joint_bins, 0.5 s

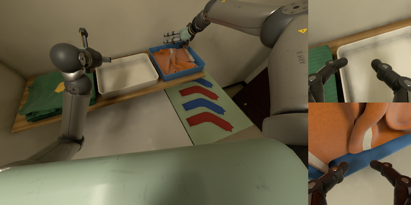R joints 105 28 -124 54 -35 23 47, 837 -251 1226, 52 29 -81, -1 94 33, 36, tips 0 -27 145, 23 102 129, 0 26 147, -23 102 129. L joints 27 19 -21 134 23 -103 85, 594 202 1325, 81 2 -59, -9 -98 -15, 40, tips 0 29 145, 23 -103 129, 0 -28 146, -23 -103 129. Torso joints 942. Base. Head -6 59. Camera 124 -8 1653, 51 -6 -86, -11 -99 0

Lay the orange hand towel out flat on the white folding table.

124 127 129 128 130 123 129 73 128 128 128 128 128 128 128 128 128 128 128 128 128 128 128 128 128 128 128 80 128 128 128 128 128 128 128 128 128 128 128 128 128 128 128 128 128 128
